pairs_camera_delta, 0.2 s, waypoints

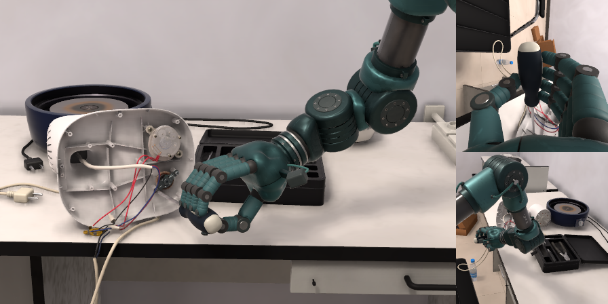R -35 87 1041, -79 55 -26, -45 -82 -35, 24, tips 0 -23 145, 35 19 146, 12 19 146, -12 18 146, -35 16 146. Camera 510, 2 -94 -33

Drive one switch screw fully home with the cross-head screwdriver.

position x=-2 y=-2 z=-1 rotation rx=+3.8 ry=+1.8 rz=-8.2 grip=-15 thumb thumb_x=+0 thumb_y=+27 thumb_z=-11 index index_x=+0 index_y=-12 index_z=-4 middle middle_x=+0 middle_y=-14 middle_z=-5 ring ring_x=+0 ring_y=-10 ring_z=-4 little little_x=+0 little_y=-9 little_z=-3
